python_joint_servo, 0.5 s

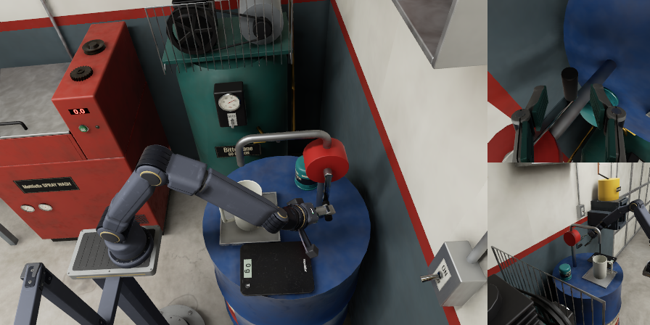R joints 9 32 -1 98 -108 -36 14, 677 30 189, 59 46 -67, -75 1 -66, 50. Camera 535 -539 1073, -6 66 -75, 100 -1 -9
arm.servo_j([0.159, 0.551, -0.014, 1.716, -1.891, -0.625, 0.246])
arm.gripper.move(0.050)

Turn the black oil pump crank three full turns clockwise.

arm.servo_j([0.120, 0.664, 0.011, 1.631, -1.848, -0.567, 0.229])
arm.gripper.move(0.040)
